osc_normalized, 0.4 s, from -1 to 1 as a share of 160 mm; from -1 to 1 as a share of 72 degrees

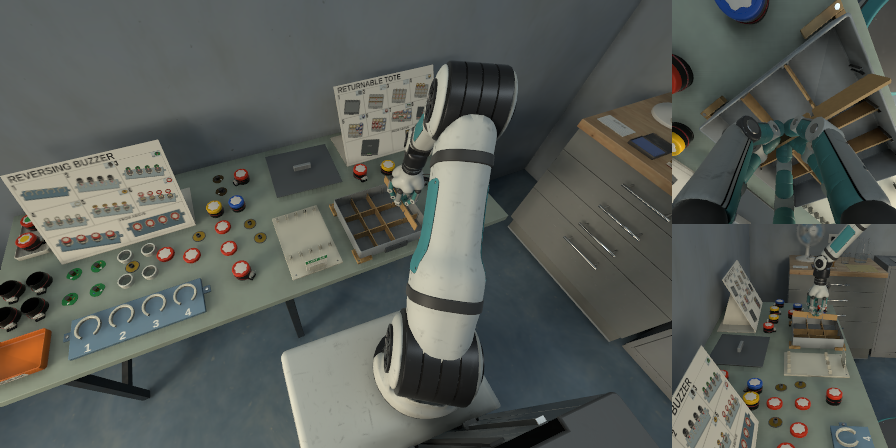R 565 -263 894, 5 0 -100, -5 100 0, 9, tips 0 -12 146, 12 -4 147, 8 10 147, -7 10 147, -12 -4 147. Base. Camera 11 161 1688, 54 -19 -82, -33 -95 0

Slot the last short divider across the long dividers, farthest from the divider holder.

[-0.003, 0.010, -0.015, 0.000, 0.000, 0.000, 1.00, 0.000, 0.000, 0.000, -0.006, 0.001, -0.004, -0.006, -0.006, -0.003, 0.001, -0.007, -0.004, 0.000, 0.000, 0.000, 0.000, 0.000, 0.000]
